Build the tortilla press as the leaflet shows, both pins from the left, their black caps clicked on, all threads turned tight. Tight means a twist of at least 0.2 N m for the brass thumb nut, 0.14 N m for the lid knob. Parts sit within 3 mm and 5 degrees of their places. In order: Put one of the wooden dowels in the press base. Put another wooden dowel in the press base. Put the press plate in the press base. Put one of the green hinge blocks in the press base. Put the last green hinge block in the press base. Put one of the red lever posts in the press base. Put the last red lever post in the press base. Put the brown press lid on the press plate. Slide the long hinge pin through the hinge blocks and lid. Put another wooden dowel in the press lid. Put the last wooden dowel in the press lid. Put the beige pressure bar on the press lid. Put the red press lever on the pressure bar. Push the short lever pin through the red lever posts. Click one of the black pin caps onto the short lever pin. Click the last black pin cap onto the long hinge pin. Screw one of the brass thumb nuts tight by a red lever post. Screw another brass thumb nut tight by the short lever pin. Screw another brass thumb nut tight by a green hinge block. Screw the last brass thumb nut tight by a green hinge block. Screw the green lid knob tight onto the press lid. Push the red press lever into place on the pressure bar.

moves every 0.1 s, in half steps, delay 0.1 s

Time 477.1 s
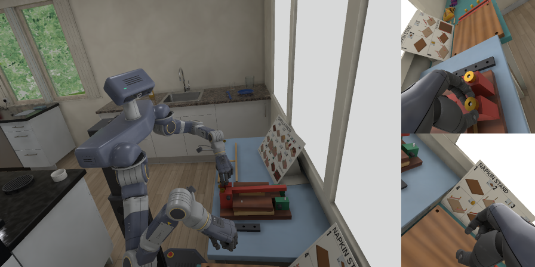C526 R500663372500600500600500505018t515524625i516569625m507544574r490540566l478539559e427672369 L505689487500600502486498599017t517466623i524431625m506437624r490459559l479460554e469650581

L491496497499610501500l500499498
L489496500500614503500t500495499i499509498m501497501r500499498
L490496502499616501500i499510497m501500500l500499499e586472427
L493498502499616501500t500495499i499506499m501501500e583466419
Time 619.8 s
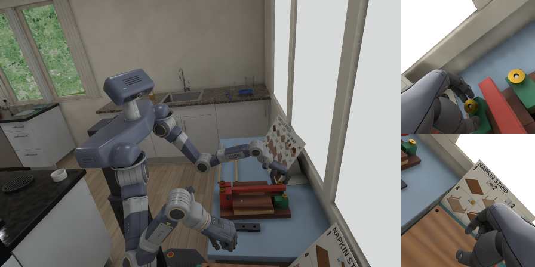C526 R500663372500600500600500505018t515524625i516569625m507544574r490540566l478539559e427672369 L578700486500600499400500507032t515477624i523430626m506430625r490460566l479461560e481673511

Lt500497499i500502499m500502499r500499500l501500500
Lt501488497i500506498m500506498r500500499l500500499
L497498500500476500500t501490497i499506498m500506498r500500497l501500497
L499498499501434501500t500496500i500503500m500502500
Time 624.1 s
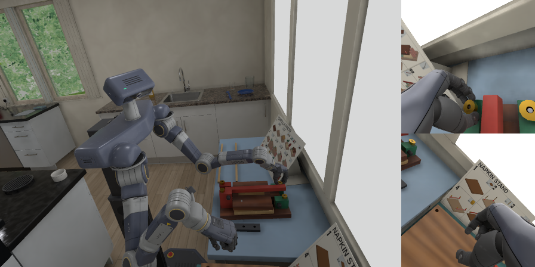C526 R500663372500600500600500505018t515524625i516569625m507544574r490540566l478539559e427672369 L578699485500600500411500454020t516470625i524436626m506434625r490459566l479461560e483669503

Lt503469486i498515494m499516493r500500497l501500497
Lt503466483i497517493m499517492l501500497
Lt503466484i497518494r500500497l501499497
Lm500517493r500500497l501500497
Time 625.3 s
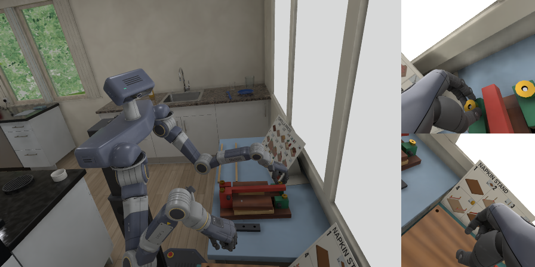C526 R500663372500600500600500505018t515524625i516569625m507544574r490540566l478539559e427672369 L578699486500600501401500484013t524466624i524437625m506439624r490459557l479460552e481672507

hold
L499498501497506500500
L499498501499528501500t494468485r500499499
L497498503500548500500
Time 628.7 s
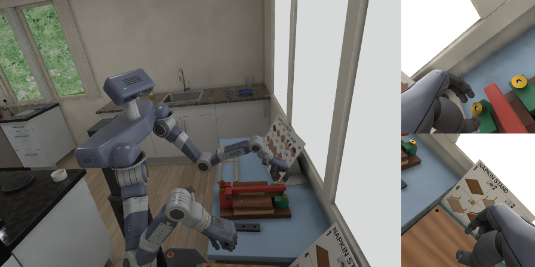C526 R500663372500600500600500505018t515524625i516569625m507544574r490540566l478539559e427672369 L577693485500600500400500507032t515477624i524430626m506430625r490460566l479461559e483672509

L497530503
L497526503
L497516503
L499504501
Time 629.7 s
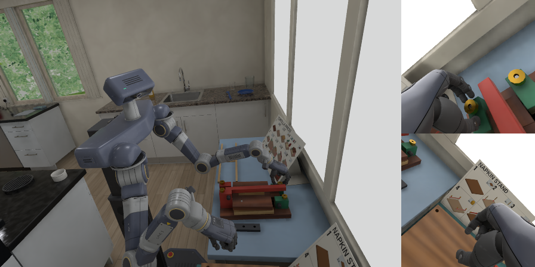C526 R500663372500600500600500505018t515524625i516569625m507544574r490540566l478539559e427672369 L578700485500600500400500507031t515476624i524430626m506431625r490460566l479461559e481674510

Lt500493499i499505499m500503499
L499498501500492500500t501486496i499508498m500507498r500500497l501500498
L499498501500456500500t500502500i500499500m500500501r500500501l500500501
L500498500501416501500m500498501r500500501l500500501
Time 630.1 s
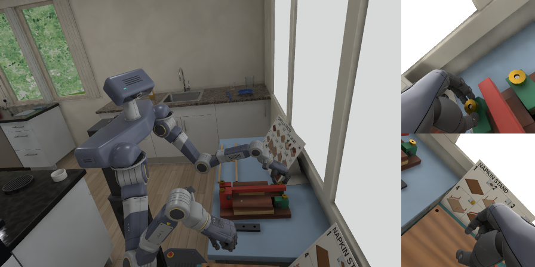C526 R500663372500600500600500505018t515524625i516569625m507544574r490540566l478539559e427672369 L578700485500600500400500500019t515469623i523436625m506435624r490460564l479461558e481673508

L499498499501396501500t500505501i500497501
L499498499500396500500t500500501m500503500
L499498501501430499500t500496500m500505500
L497498503501472499500t500495500i500501500m500505500
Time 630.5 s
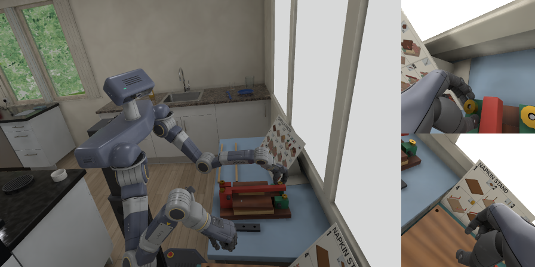C526 R500663372500600500600500505018t515524625i516569625m507544574r490540566l478539559e427672369 L578700485499600500420499440026t515474624i524432626m506434625r490460566l478461560e485666500

Lt500495500m500500499
Lt500496499i500504499m500504498
Lt502482494i499510497m499511496r500500498l501500498
Lt503471488i498516495m499517493r500500497
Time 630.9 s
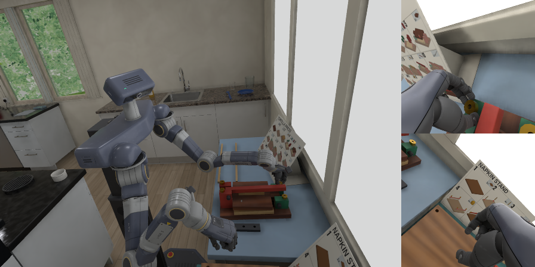C526 R500663372500600500600500505018t515524625i516569625m507544574r490540566l478539559e427672369 L578699485500600500428500430021t515470625i524434626m506434626r490460566l478461560e487663498

Lt503467485i498517494m499519491l501500497
Lt503467485m499519491r500500497l501500497
Lr500500497
Lr500500497l500500498
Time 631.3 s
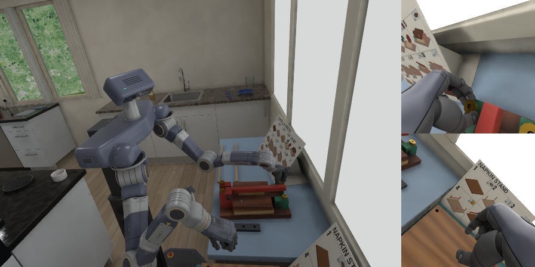C526 R500663372500600500600500505018t515524625i516569625m507544574r490540566l478539559e427672369 L578700485500600501428500431016t516468624i524437625m505437625r490460563l479461557e487663498

Lr500500497l500500498
hold
Li497516494r500499497l500499498
hold
L500498503
Lt502468484r499499498l500499499
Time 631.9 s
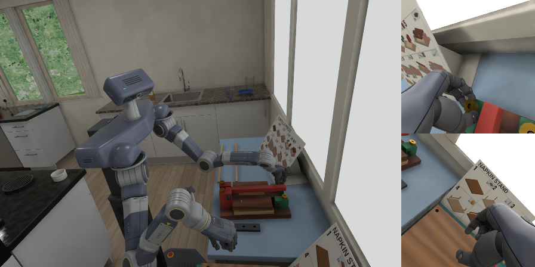C526 R500663372500600500600500505018t515524625i516569625m507544574r490540566l478539559e427672369 L578700485500600501428500431014t516467624i524437625m503439625r491459558l479460553e487663498

hold
hold
L500498503500536500500m502516493r500498499l500499499
L499498504500564500500
L500496503499550499500t500468485
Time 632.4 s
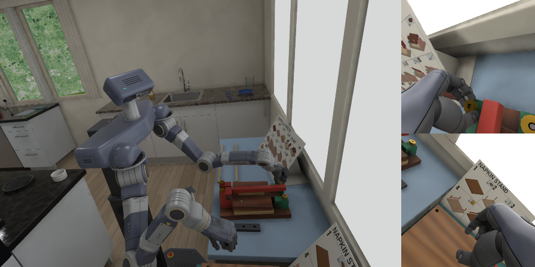C526 R500663372500600500600500506018t515524625i516569625m507544574r490540566l478539559e427672369 L577700485499600501414500449014t520467623i524437625m505440624r490457556l478458551e484668502

hold
Lt493467485i496518493m501512494
hold
L501498499499508499500
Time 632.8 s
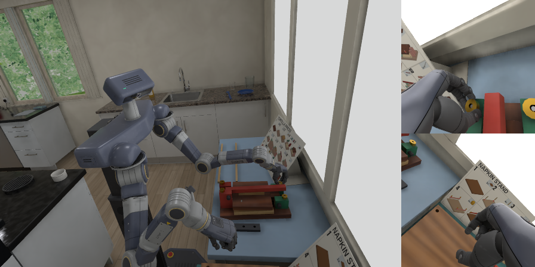C526 R500663372500600500600500505018t515524625i516569625m507544574r490540566l478539559e427672369 L578700486499600501410500456015t522468624i523437625m505440625r490457556l478458551e483669503

L500498500499530499500t492467485i498517494
L499498501500550500500
L499498501500538500500t491467484
L499498501499516499500
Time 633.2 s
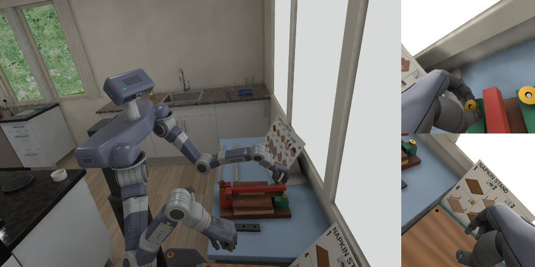C526 R500663372500600500600500505018t515524625i516569625m507544574r490540566l478539559e427672369 L578700486499600501403500477014t523468624i522437625m506440625r490457556l478458551e482671505

Lt487467484
hold
L500498500500504500500
L500498500500516500500t486467484i499517494m499513494
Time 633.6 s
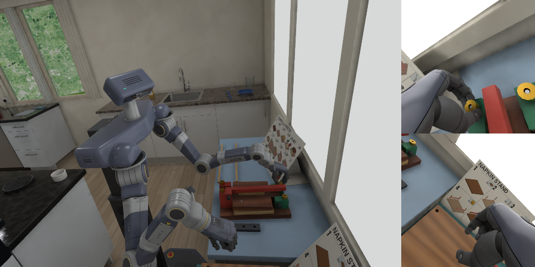C526 R500663372500600500600500505018t515524625i516569625m507544574r490540566l478539559e427672369 L578700485500600500402500479014t523468624i522437625m506440625r490457556l478458551e481672506

L499498501500526500500
L499498501500520500500
hold
Lt486468484i498514495m501515493
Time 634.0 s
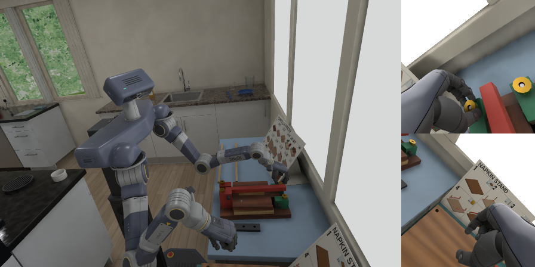C526 R500663372500600500600500505018t515524625i516569625m507544574r490540566l478539559e427672369 L578700485500600500400500491013t522467624i524438625m505439625r490457556l478458551e481672507

hold
L499498504t492474489i498510496m501512495
Lt495491498i499504499m500504499
Lt500501500i500499500m499499500
Lt499502500i500498500m499498500
Lt498503500i500497500m500496500
Li500497500
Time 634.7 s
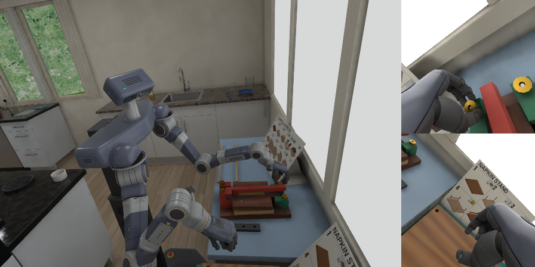C526 R500663372500600500600500505018t515524625i516569625m507544574r490540566l478539559e427672369 L578699485500600500400500492018t524469624i524436625m504437625r490457556l478458551e481672507

Lt498502500m500497500
Li500501500m500499500
L497500503499494499500t499501499
L497500500500460500500t499500499
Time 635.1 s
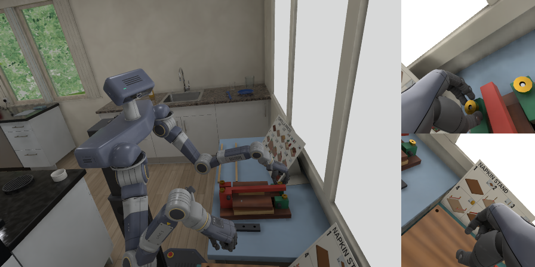C526 R500663372500600500600500505018t515524625i516569625m507544574r490540566l478539559e427672369 L578699485500600500400500492023t522472624i524434625m504434625r490457556l478458551e481672507

L499500499500428500500t493497500i500503500m502504500r500503510l501503509
L499496499501446499500t493498501i500499500m502505500
L497498500501480499500
L497498503500496500500t499496499i499503499m500503498l500500502
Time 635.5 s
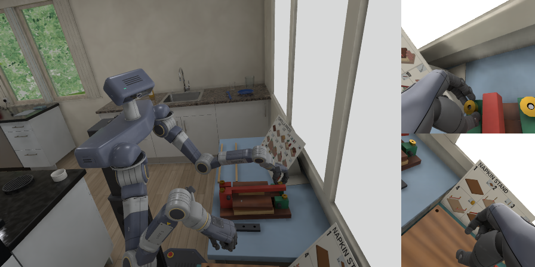C526 R500663372500600500600500505018t515524625i516569625m507544574r490540566l478539559e427672369 L578699485500600500409500458020t517471624i524436625m506436626r490460563l479461558e483669503

Lt501482494i498511497m500509495r500500498l500499498
Lt502476491i498513496m499512494r500500497l501500497
Ll501499497
Lr500500497l501499497
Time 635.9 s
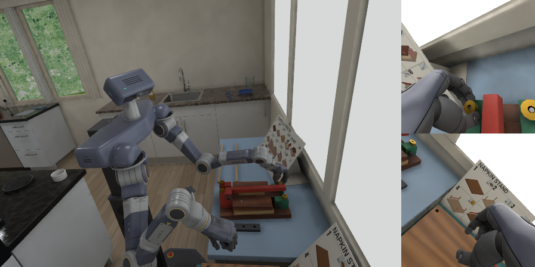C526 R500663372500600500600500505018t515524625i516569625m507544574r490540566l478539559e427672369 L578700485500600500410500456017t518469624i523438624m506437625r490460564l479461558e483669502

Lr500500497
Ll500500498
Lt502479492r500500497l500500498
L497498503500506500500
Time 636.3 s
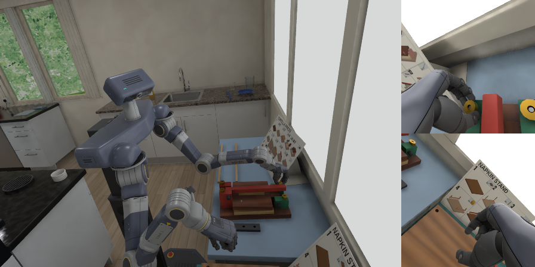C526 R500663372500600500600500505018t515524625i516569625m507544574r490540566l478539559e427672369 L578700485500600500410500456016t518469624i523438624m505437625r490460560l479460555e483669502

L497498503500536500500r500499497l500499498
L499498504500560500500
L499498504499546499500
Lt497476490i498514495m500510495r499499499l500499499
